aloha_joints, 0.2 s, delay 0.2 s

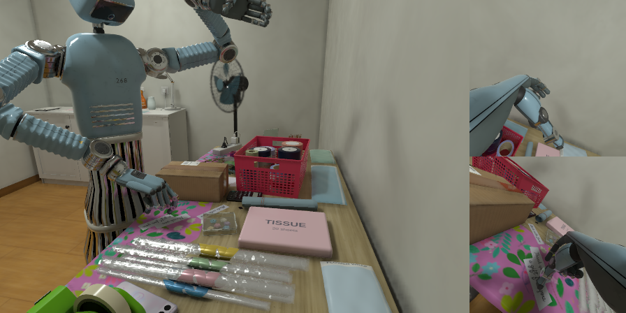R joints 65 44 -100 105 5 -24 76, 432 43 43, -7 3 -100, 58 81 -2, 28, tips 17 48 128, 16 117 127, 7 70 82, -9 63 72, -21 61 63. L joints 18 96 39 131 65 -98 128, 441 366 628, 77 -40 -50, -44 -90 4, 108, tips 16 -23 126, 25 -155 127, 7 -155 127, -11 -156 122, -28 -156 103. Torso joints 407. Camera 1232 -193 454, -81 52 -29, 54 84 -1
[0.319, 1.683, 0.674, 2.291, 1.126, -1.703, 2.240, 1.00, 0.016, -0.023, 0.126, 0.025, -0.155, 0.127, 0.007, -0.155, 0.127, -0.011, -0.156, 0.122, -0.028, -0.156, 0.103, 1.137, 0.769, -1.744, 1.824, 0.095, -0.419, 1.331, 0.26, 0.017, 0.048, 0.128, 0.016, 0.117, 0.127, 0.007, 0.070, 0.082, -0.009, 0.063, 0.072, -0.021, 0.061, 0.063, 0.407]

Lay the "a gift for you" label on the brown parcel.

[0.319, 1.683, 0.674, 2.291, 1.125, -1.703, 2.241, 1.00, 0.016, -0.023, 0.126, 0.025, -0.155, 0.127, 0.007, -0.155, 0.127, -0.011, -0.156, 0.122, -0.028, -0.156, 0.103, 1.051, 0.780, -1.671, 1.881, 0.053, -0.581, 1.375, 0.17, 0.016, 0.056, 0.128, 0.016, 0.112, 0.127, 0.007, 0.068, 0.080, -0.009, 0.063, 0.070, -0.020, 0.061, 0.061, 0.407]
